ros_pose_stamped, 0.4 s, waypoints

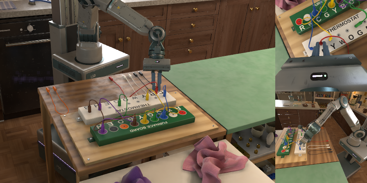R 677 -142 82, 41 -39 -82, -68 -73 1, 11. Base. Camera 1477 -1138 770, -59 65 -49, 72 69 5
pose: {position: {x: 0.6765, y: -0.1420, z: 0.0819}, orientation: {x: 0.887, y: -0.351, z: 0.278, w: 0.113}}
gripper: {position: 0.0110}
base: {forward: 0.0000, left: 0.0000, turn_left: 0.000}

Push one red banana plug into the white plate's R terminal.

pose: {position: {x: 0.6766, y: -0.1422, z: 0.0712}, orientation: {x: 0.887, y: -0.351, z: 0.277, w: 0.113}}
gripper: {position: 0.0000}
